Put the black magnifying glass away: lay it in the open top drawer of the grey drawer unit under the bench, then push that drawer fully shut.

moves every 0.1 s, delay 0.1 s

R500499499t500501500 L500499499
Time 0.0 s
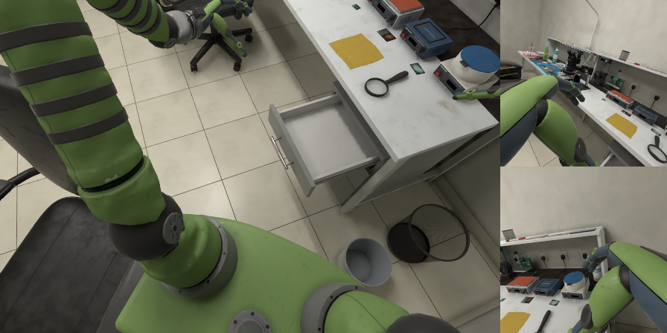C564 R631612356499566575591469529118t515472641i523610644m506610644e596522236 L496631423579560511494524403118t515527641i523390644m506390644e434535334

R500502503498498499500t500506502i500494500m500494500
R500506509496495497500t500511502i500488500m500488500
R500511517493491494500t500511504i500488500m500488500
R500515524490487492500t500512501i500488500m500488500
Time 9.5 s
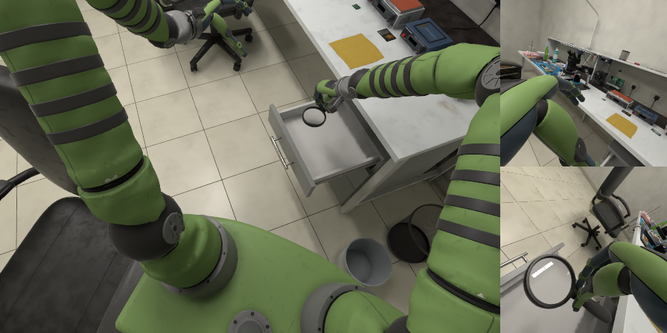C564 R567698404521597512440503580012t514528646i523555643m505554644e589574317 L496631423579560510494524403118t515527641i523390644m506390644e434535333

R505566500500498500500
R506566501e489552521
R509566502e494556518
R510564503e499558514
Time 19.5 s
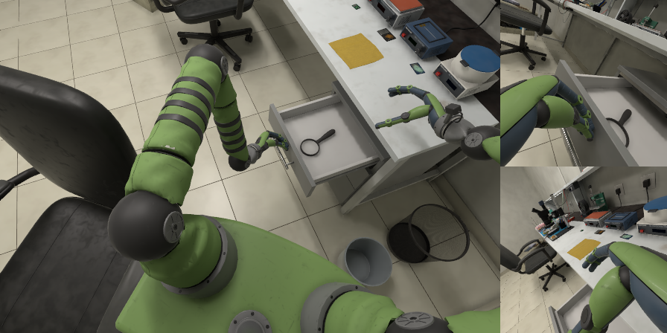C564 R598657375428557540548500587118t515472641i523610644m506611643e650575254 L538740393581557508510500401000t514467646i522457642m506456643e474621377

R499500500 L553499518
L558499521
L562498522t501497500i501500501e538506489
R499499499 L564498523
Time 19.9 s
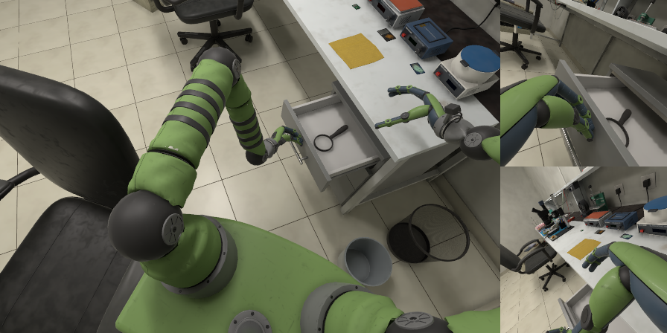C564 R598657375428557540549500587118t515472641i523610644m506611643e651575254 L556741400581557508510500400000t514467646i523457643m506456643e483622375

L565498523
L565498523
L565498523t500497500i500499500
L564498522
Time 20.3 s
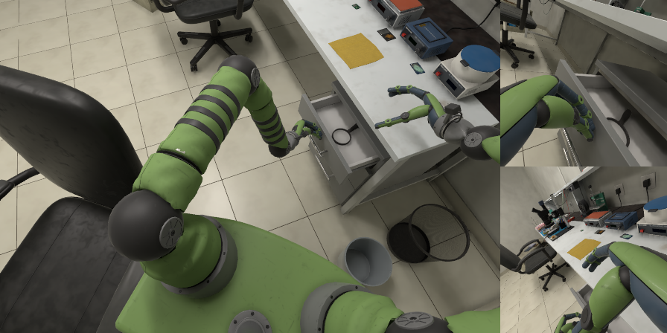C564 R598657375428557540548500587118t515472641i523610644m506611643e650575254 L576740408581557508510500400000t514467646i523457643m506456643e494625371

L562498522
L558498520
L548498517
L537498513
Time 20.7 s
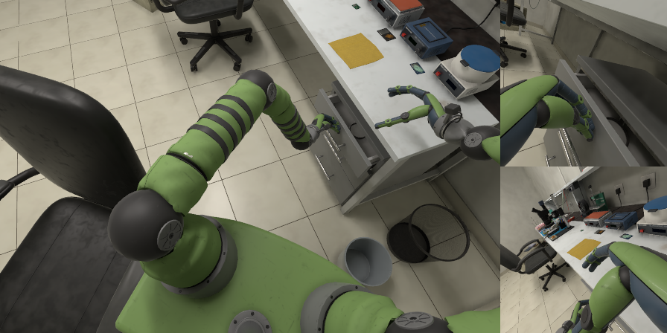C564 R598657375428557540549500587118t515472641i523610644m506611643e650575254 L596741415581558508510500400000t514467646i523456643m506456643e504631365

L527498510
L522498508
L519498507
L517498506
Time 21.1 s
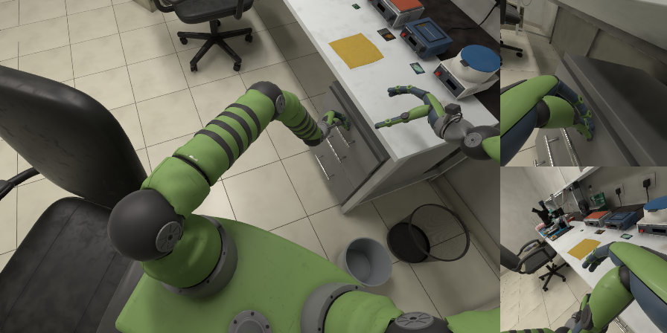C564 R598657375428557540548500587118t515472641i523610644m506611643e650575254 L604740418582557508510500400000t514466646i523455643m506456643e509636361

L510499504
L508499501
hold
L506499499t501497499i502496502
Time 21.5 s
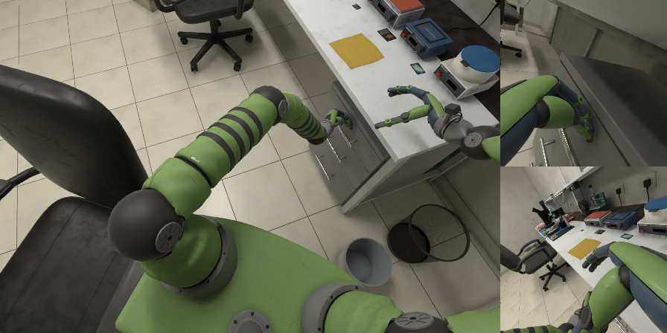C564 R598657375428557540549500587118t515472641i523610644m506611643e650575254 L606740419581557508510500401000t513468646i522460641m506456643e510637360

R500499500
R500499499 L507498499
R499499500 L506498499i502495503
Lt500498500
Lt500499500
R499499499
Li503494503
L507498499
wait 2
L492496493
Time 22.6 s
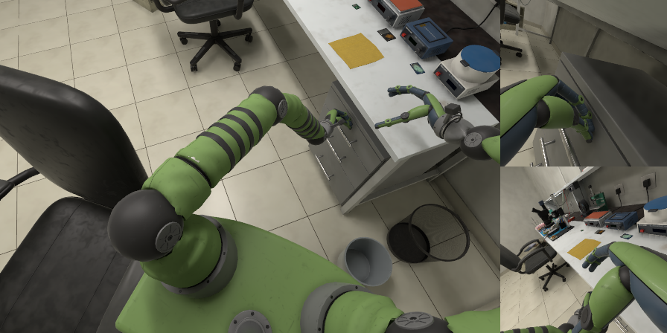C564 R598657375428557540548500587118t515472641i523610644m506611643e650575254 L605741419581557508510500401000t512468646i523460641m506456643e510637360

L476493486t500500499i504493503
L458489478t499515502i506481506m501485504
L445486472t497542501i504457506m501459505e473460522
R498498500 L441480467t500556495i500445502m500445501e471457521
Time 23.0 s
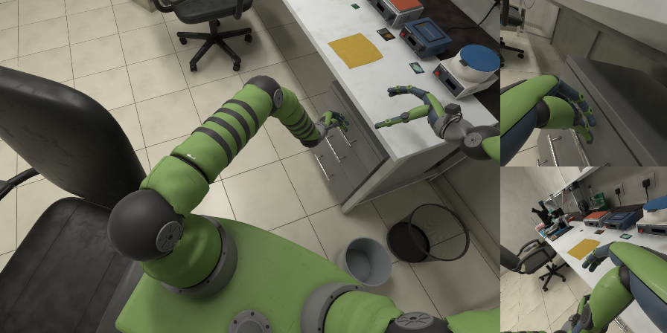C564 R599656375428557540549500587118t515472641i523610644m506611643e651574254 L596736413581557508510500401031t511483649i530436648m507438648e505627365

L442478466t502545492i498458498m500452496e472460518
L449480469t503526492i497474494e475466514
R500500499 L461484474i496489496
L476489483t501503499m500497499
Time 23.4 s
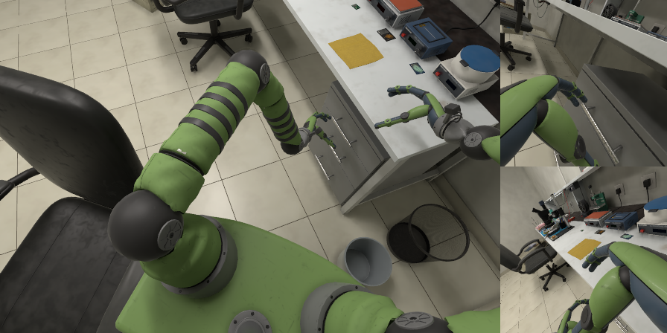C564 R598657375428557540548500588118t515472641i523610644m506611643e650575254 L578732403581558509511500401118t514528640i526390644m506391644e496616370

L488494491
Lt501500500i499500500
hold
hold
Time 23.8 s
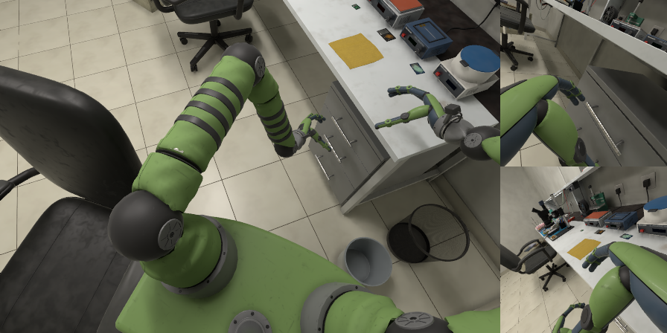C564 R598657375428557540548500587118t515472641i523610644m506611643e650575254 L575731401581557508510500401118t515529640i524389644m506390643e494614371

Lt501499501i499501500
hold
hold
hold
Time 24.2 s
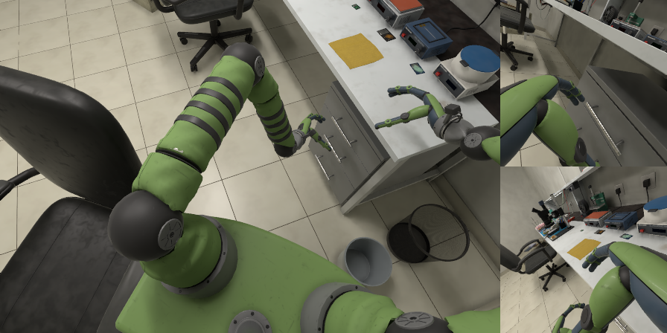C564 R598657375428557540548500587118t515472641i523610644m506611643e650575254 L575731401581557508510500401118t515528641i523390644m506390643e494614371

hold
hold
hold
hold
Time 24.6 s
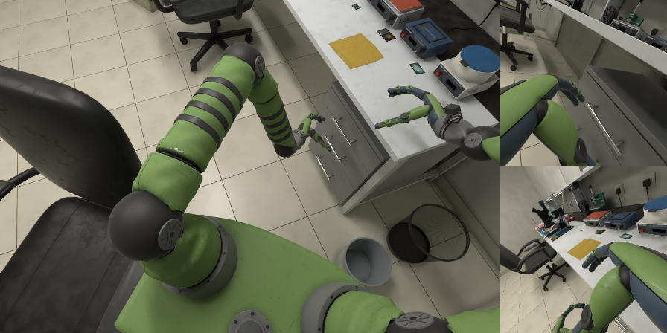C564 R598657375428557540548500587118t515472641i523610644m506611643e650575254 L575730401581557508510500401118t515528641i523390644m506390643e494614371

hold
hold
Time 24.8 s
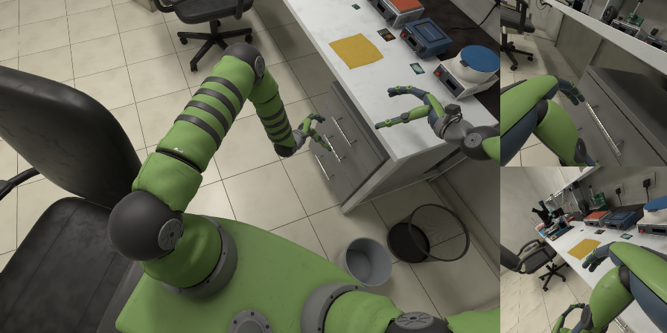C564 R598657375428557540548500587118t515472641i523610644m506611643e650575254 L575730401581557508510500401118t515528641i523390644m506390643e494614371

hold
hold
hold
hold
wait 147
done
